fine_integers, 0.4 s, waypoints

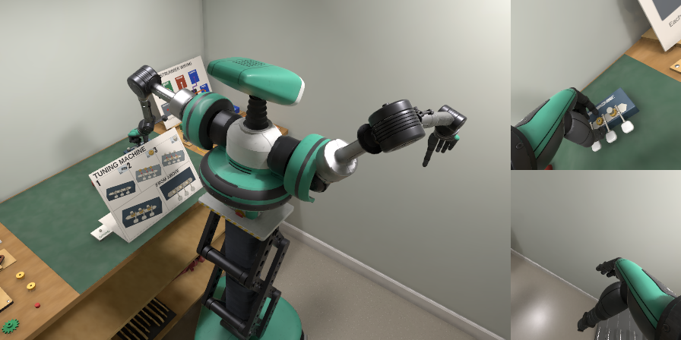R 391 -450 419, 0 0 -100, 100 0 0, 96, tips 15 -12 123, 21 106 124, 4 106 125, -13 107 122, -28 104 102. L 115 774 48, -1 7 -100, -4 -100 -6, 15, tips 15 -27 124, 15 -69 126, 6 -44 74, -10 -40 66, -22 -39 60. Base. Camera -746 -526 1092, 64 44 -62, 60 -80 5
39091,-44985,41858,-22191,-22202,33,9600,1493,-1203,12306,2111,10565,12424,394,10633,12533,-1255,10668,12163,-2816,10435,10223,11508,77446,4825,-30758,683,212,1453,1498,-2662,12411,1476,-6859,12559,634,-4371,7417,-966,-4011,6623,-2159,-3874,5993,0,0,0

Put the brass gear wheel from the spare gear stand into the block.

39096,-45007,41851,-22189,-22200,27,9600,1492,-1200,12307,2112,10562,12425,393,10631,12533,-1256,10666,12164,-2816,10434,10224,11187,77560,6916,-30761,551,219,2060,1500,-2044,12478,1452,-6828,12555,626,-4395,7434,-969,-4021,6561,-2142,-3866,5993,3,-1,-4
